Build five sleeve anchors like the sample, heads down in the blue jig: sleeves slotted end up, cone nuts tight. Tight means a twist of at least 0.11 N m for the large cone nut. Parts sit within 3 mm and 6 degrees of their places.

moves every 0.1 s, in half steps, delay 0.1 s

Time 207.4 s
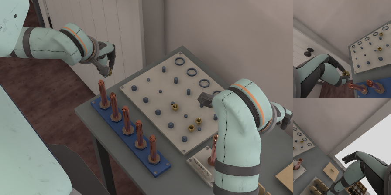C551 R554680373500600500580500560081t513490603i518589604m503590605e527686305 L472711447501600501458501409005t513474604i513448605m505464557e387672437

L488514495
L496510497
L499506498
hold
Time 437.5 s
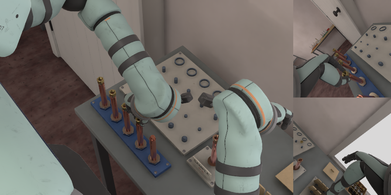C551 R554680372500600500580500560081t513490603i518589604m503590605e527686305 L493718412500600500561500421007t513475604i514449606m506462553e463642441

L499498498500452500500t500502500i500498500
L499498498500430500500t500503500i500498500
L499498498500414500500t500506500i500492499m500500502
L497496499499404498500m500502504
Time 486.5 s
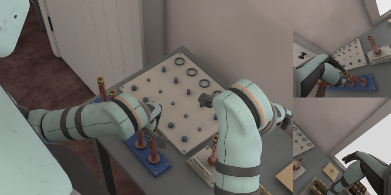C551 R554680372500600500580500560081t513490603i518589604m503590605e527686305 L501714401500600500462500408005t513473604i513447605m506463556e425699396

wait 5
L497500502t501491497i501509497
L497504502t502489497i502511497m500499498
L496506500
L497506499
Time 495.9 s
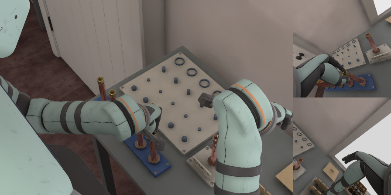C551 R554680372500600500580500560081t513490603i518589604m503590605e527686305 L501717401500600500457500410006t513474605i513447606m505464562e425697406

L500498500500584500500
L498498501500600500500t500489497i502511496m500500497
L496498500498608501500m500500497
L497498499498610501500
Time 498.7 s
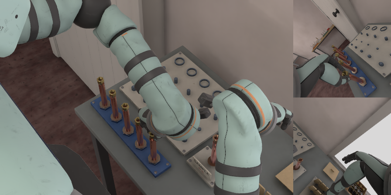C551 R554680372500600500580500560081t513490603i518589604m503590605e527686305 L501717401499600500560500420005t513473604i513449605m505462553e471646431

L498498501499496498500t500492498i501508498
L497498499499492498500t500497499i500503499
L497498499502486499500t500501500i500499500
L497498499500474500500i500499500
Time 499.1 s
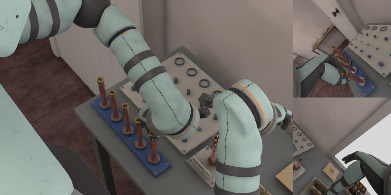C551 R554680372500600500580500560081t513490603i518589604m503590605e527686305 L501717401500600499561499421006t513473604i513448605m505462553e471646432

L497498499500452500500t500502500i500498500
L498498501500430500500t500502500i500498500
L499498498500414500500t500505500i500495500m500500501
L499496498500404500500t501506500i500495500m500500502
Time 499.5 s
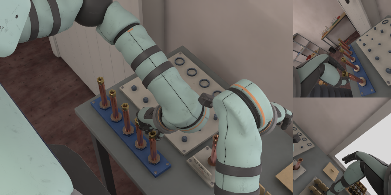C551 R554680372500600500580500560081t513490603i518589604m503590605e527686305 L501717401500600500585500447009t513476604i513446605m505462553e472644431

L498496501500398500500m500502506
L497496502500398500500t500502500m500501507
L497498499497400499500m500501506
L497498499499400498500m500500502
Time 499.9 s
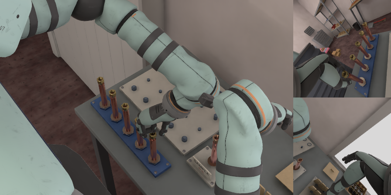C551 R554680372500600500580500560081t513490603i518589604m503590605e527686305 L501717401500600501598500520016t513481604i513441605m505464557e468643435

L497496499499400498500m500500502
L497496499499400498500m500500502
L497498499500400500500
L497498499500400500500
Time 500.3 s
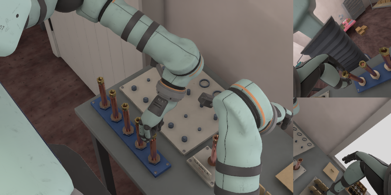C551 R554680373500600500580500560081t513490603i518589604m503590605e527686305 L501717401500600501556499583016t513481604i513441605m505464561e456645445

L497498499499398498500
L497498499499398498500e426490532
L497498499501400497500
L497498499501400497500
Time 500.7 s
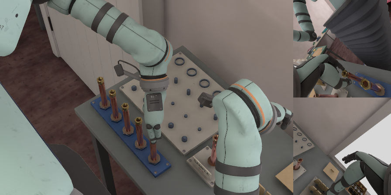C551 R554680373500600500580500560081t513490603i518589604m503590605e527686305 L501717401499600501482499598016t513481604i513441605m505464562e440645453

L495498496499406498500e452500513
L495496491499412498500e440548499
L498496492499408498500e436582483
L499496498501402497500e446594469
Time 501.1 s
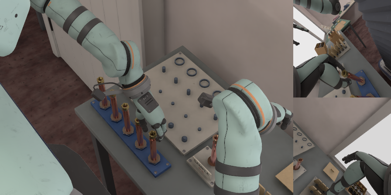C551 R554680373500600500580500560081t513490603i518589604m503590605e527686305 L501717401499600500422499562016t513481604i513441605m505464562e428646455

L500496500501398497500
L502496499502396499500
L502496499502396499500
L501498497503396498500
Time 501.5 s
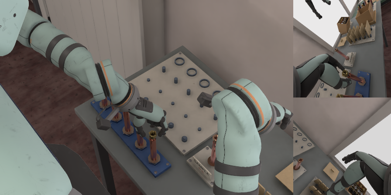C551 R554680373500600500580500560081t513490603i518589604m503590605e527686305 L501717401499600499400499491016t513481604i513441605m505464562e420666447

L498498497504396500500
L498496497503398501500
L498496497503412501500
L497498495504434503500e520554376
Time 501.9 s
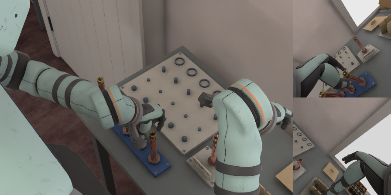C551 R554680373500600500580500560081t513490603i518589604m503590605e527686305 L501717402501600498436499424016t513481604i513441605m505464562e423689423

L497498495504458503500
L496498497503476501500
L497498499501488502500
hold
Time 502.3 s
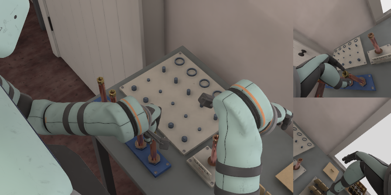C551 R554680372500600500580500560081t513490603i518589604m503590605e527686305 L501717401500600500467500406016t513481604i513441605m505464562e426697403

hold
hold
L499498498502502499500t500496500i500504500
L499498498502504499500t500495500i500505500
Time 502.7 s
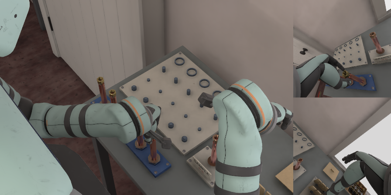C551 R554680372500600500580500560081t513490603i518589604m503590605e527686305 L501717401500600500469500405016t513481604i513441605m505464562e426698401

L499498498500504500500t500495500
Lt500495500i500505500
L499496498500504500500t500496500i500505500
Lt500496500i500505500
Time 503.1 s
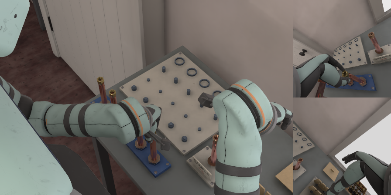C551 R554680372500600500580500560081t513490603i518589604m503590605e527686305 L501717401500600500467500406009t513476604i513446605m505464562e426697403

L498498501499508498500t500499500i500501500
L498498501500518500500t500496498i501505498
L497498499500538500500t500491497i501509497m500500498e494472579
L499498498500558500500t501489496i502511496m500500497
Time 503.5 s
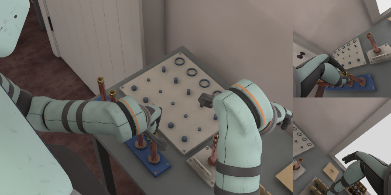C551 R554680372500600500580500560081t513490603i518589604m503590605e527686305 L501717401500600500459500409006t513475605i513448606m505464562e426696407

L498498501500582500500
L498498501498600501500m500500497
L497496499498608501500m500500497
L497496499498610501500e486382602
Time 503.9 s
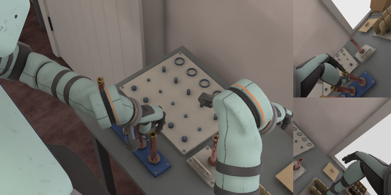C551 R554680373500600500580500560081t513490603i518589604m503590605e527686305 L501718401500600501416501446005t513474604i513449605m505464559e423680435

L497498499498612501500m500500497
L499498498497610502500
L499496498497602502500
L499496498497596499500t500490498m500500498e567386529
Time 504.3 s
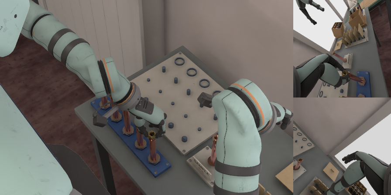C551 R554680373500600500580500560081t513490603i518589604m503590605e527686305 L501718401499600501403499526005t514473604i514449605m505464556e423656452

L500498500497590499500
L503498505500580500500e564440499
L504498503501578502500
L500498496498590501500t500490497m500499499
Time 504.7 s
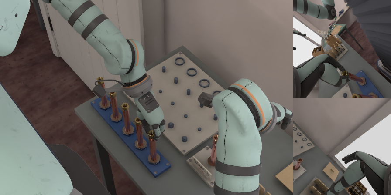C551 R554680373500600500580500560081t513490603i518589604m503590605e527686305 L501718402500600501440499580005t514474604i514449605m505464554e436637456

L498498497498602501500
L498498497498608501500
L500498496500610500500
L501498497500612500500
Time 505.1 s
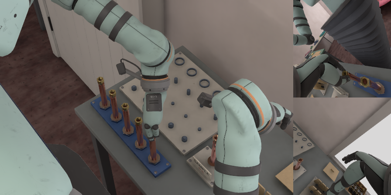C551 R554680373500600500580500560081t513490603i518589604m503590605e527686305 L501718401500600500510500600005t513473604i514449605m505463553e446642451

L499498498503612501500e584496449
L498498497503610501500
L498498497503610501500
L499498498503610501500
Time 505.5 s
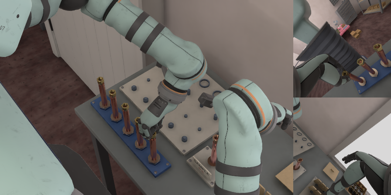C551 R554680372500600500580500560081t513490603i518589604m503590605e527686305 L501718401500600499580500560005t513473604i514449605m505463553e463643441

L500498500503610501500
L498498501502610499500
L497498499502610499500
L499498498502610499500
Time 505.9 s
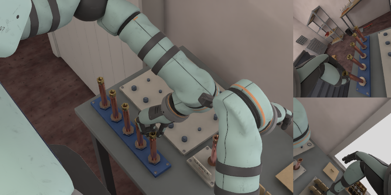C551 R554680372500600500580500560081t513490603i518589604m503590605e527686305 L501718401500600499598500481005t513473604i514449605m505463553e472642432

L499498498502606499500
L497498499502570499500
L497498499502528499500
hold
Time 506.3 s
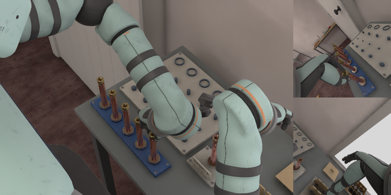C551 R554680372500600500580500560081t513490603i518589604m503590605e527686305 L501718401500600500561500421005t513473604i514449605m505463553e472644431

hold
L500498500500496500500t500494498i501506498
L500498500500492500500t500499500i500501500
L497498499500486500500t500501500i500499500
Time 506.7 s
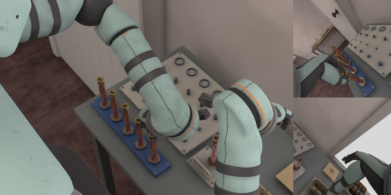C551 R554680372500600500580500560081t513490603i518589604m503590605e527686305 L501718401500600500560500420005t513474604i514449605m505463553e472644431

L497498499500474500500t500502500i500499500
L498498501500452500500t500502500i500498500
L497498499500430500500t500503500i500497500
L499496498500414500500t500505500i500495500m500501503
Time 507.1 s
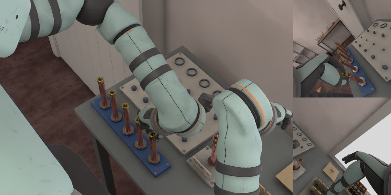C551 R554680372500600500580500560081t513490603i518589604m503590605e527686305 L501718401500600500576500435008t513476604i513447605m505463553e473643430

L500496500499404498500t500504500m500500505
L498496501499400498500i499497500m500500505
L496498500500398500500m500500505
L496498500500398500500m500500505
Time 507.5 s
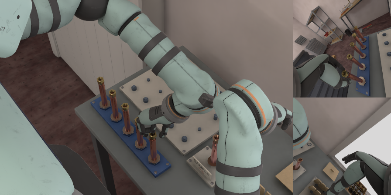C551 R554680372500600500580500560081t513490603i518589604m503590605e527686305 L501718401500600500600500500015t513480605i513442605m505463557e471642433

L497496499499400498500i500499500m500500502
L497498499499400498500m500500502
L497498499498400501500m500500502e438502544
L497498499497400499500
